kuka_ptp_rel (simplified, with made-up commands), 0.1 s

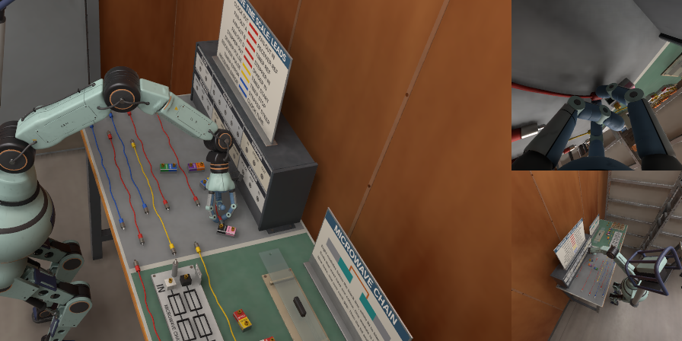R joints 12 39 79 -41 56 110, 542 -263 9, -5 -57 -82, -10 -81 57, 21, tips 0 28 102, 6 4 141, -18 10 146. Torso joints 218. Base. Camera -18 -1400 1418, 36 64 -68, 92 -36 16

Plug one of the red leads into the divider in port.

PTP_REL {A1 0.02, A2 0.04, A3 -0.06, A4 0.02, A5 0.01, A6 -0.04}
GRIP(4.4)
SET_index({index_x -18.3, index_y -10.4, index_z -11.5})
SET_middle({middle_x 2.7, middle_y -0.9, middle_z -1.1})
